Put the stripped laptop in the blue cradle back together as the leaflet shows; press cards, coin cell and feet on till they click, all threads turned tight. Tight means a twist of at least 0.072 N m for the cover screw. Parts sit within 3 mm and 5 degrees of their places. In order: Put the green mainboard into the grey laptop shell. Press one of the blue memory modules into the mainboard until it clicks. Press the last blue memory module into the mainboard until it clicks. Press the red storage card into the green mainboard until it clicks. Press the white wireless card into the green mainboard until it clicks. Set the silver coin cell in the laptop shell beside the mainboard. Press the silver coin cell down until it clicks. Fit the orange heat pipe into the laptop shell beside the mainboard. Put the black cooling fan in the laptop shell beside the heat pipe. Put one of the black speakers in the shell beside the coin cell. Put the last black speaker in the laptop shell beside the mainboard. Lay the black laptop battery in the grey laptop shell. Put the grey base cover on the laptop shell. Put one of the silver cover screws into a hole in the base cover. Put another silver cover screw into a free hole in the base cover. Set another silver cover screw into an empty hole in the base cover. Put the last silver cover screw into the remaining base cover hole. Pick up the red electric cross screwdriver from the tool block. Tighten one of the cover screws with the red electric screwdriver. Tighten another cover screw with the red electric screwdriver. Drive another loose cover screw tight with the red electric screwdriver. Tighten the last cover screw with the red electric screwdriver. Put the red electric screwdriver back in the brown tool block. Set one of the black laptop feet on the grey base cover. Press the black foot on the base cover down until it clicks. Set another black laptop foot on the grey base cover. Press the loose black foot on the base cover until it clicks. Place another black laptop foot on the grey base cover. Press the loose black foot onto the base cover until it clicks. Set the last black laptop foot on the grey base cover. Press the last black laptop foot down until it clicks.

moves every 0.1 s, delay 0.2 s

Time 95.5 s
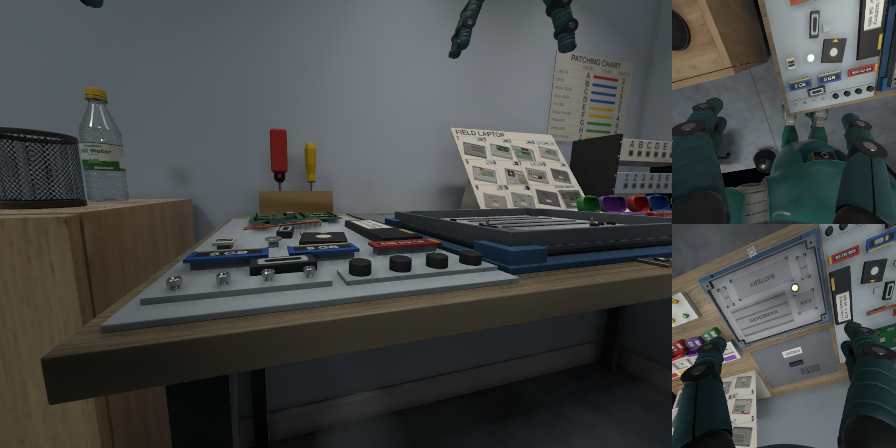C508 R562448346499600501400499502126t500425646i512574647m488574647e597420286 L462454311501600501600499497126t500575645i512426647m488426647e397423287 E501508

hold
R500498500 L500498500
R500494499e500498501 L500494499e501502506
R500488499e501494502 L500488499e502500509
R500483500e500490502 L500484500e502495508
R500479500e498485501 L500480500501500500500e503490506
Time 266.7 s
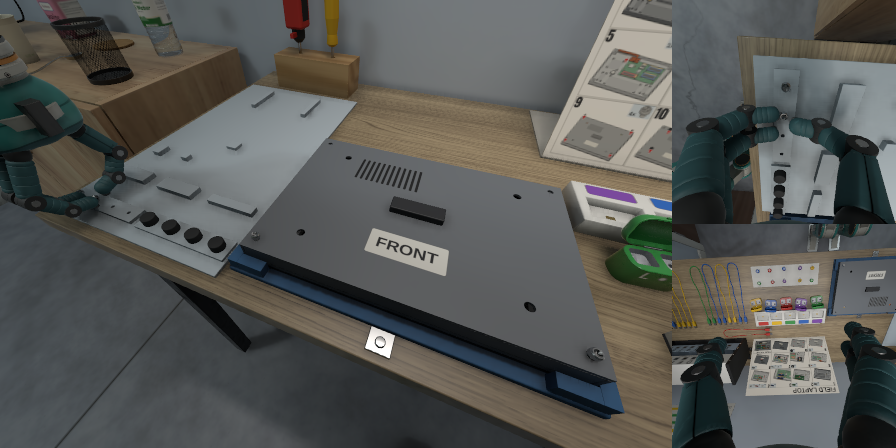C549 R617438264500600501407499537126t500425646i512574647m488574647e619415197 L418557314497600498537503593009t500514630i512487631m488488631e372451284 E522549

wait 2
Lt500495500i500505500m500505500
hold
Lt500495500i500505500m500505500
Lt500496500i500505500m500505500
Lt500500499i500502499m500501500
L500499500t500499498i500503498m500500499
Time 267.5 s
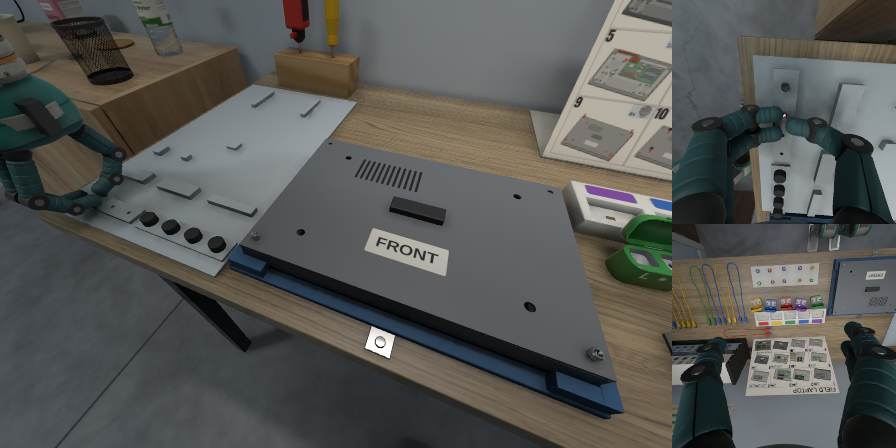C549 R617438264500600501407499537126t500425646i512574647m488574647e619415197 L418557314497600498537503593001t500510630i512491631m488492631e372451284 E522549

Lt500497498i500504497m500501499
L500499501
L500499501
hold
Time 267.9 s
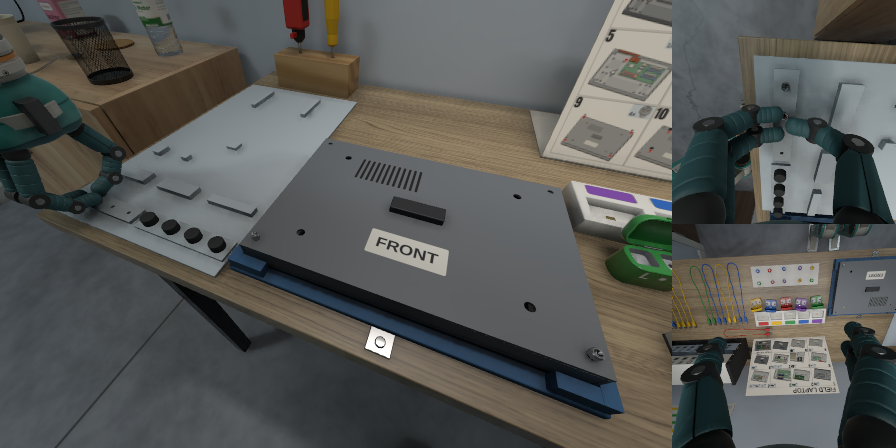C549 R617438264500600501407499537126t500425646i512574647m488574647e619415197 L418557314497600498537503593001t500510630i512491631m488493630e372451284 E522549

hold
hold
hold
hold
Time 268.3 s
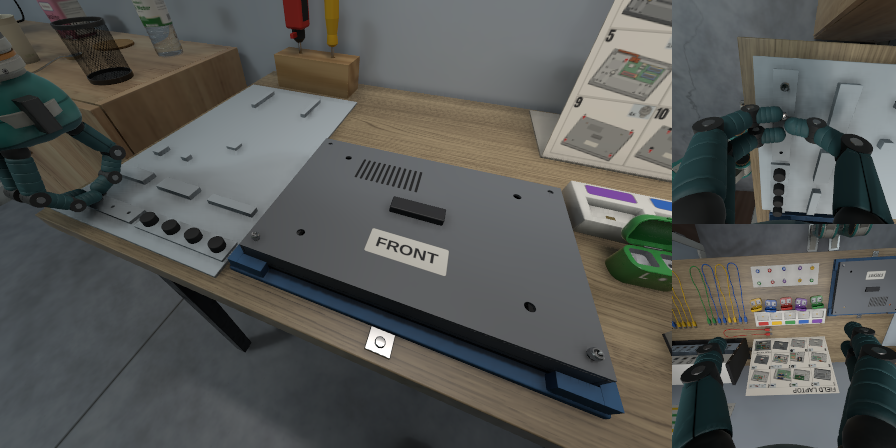C549 R617438264500600501407499537126t500425646i512574647m488574647e619415197 L418557314497600498537503593000t500509630i512491632m488495630e372451284 E522549

L500495500
L500489500
L502478499
L507469499499500500500
L524466499
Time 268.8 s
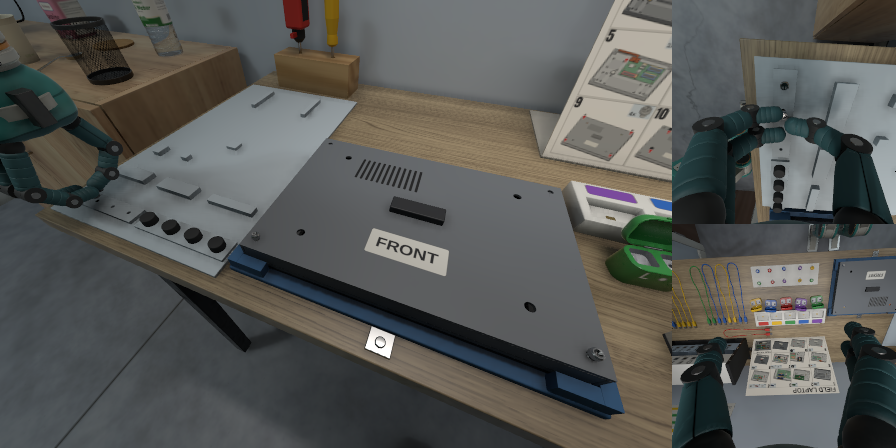C549 R617438264500600501407499537126t500425646i512574647m488574647e619415197 L418554314497600498537503593000t500509630i512491632m488495630e371449283 E522549

L542469499
Re500500500 L554481499e515521528
L560493499e524532538
L563499499
